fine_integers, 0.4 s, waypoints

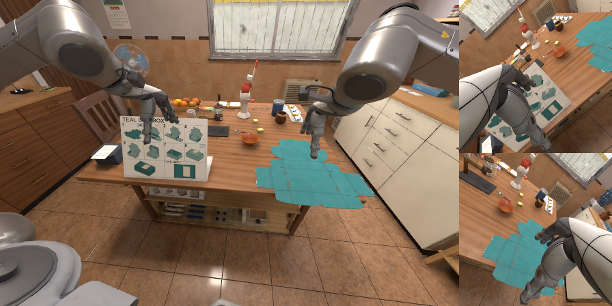R 552 -102 332, 0 0 -100, 100 0 0, 104, tips 9 -10 133, 25 112 135, 7 113 135, -11 113 131. L 467 315 358, 0 0 -100, -100 0 0, 104, tips 9 10 133, 25 -112 135, 6 -113 135, -11 -113 131. Base. Head 15 39. Camera 137 24 584, 75 20 -63, 26 -97 0
55236,-10201,33219,22205,22214,-55,10370,876,-995,13308,2491,11223,13493,654,11267,13535,-1139,11306,13135,46677,31472,35804,22194,-22188,1,10370,876,994,13308,2491,-11245,13485,647,-11259,13531,-1138,-11325,13129,0,0,0,2622,6761

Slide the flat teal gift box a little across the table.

55231,-10311,33221,22210,22215,-25,10370,877,-993,13308,2491,11221,13493,655,11266,13535,-1140,11305,13136,46670,31357,35858,22206,-22202,-2,10370,876,994,13308,2491,-11245,13485,647,-11259,13531,-1138,-11325,13129,2785,-12324,576,2622,6761
